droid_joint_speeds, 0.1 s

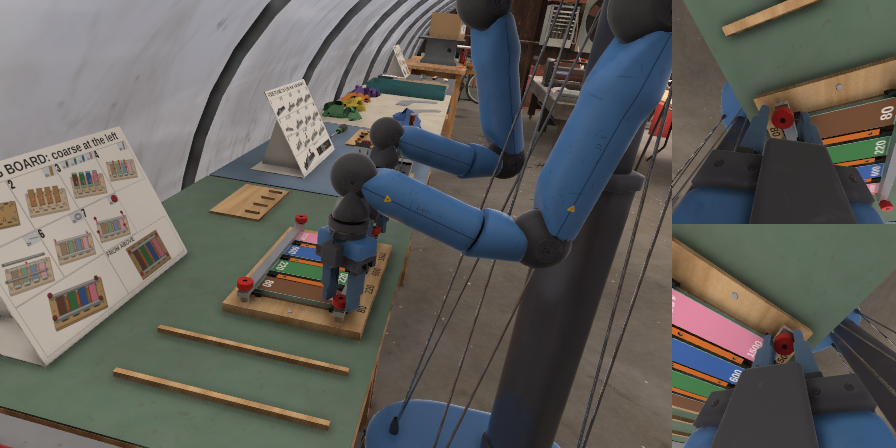R joints 0 -27 134 0 -106 75, 262 -217 64, 0 -1 -100, -97 -25 0, 29. L joints -21 5 104 0 -110 53, 436 79 64, 0 1 -100, 53 -85 -1, 42. Torso joints 709. Base. Camera 713 822 530, -30 -87 -38, -95 29 9

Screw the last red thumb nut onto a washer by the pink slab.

[0.02, 0.01, -0.01, 0.00, -0.01, 2.05, 0.78, -0.02, 0.01, -0.01, -0.02, -0.02, 2.03, 0.55, 0.000, 0.000, 0.000, 0.00]
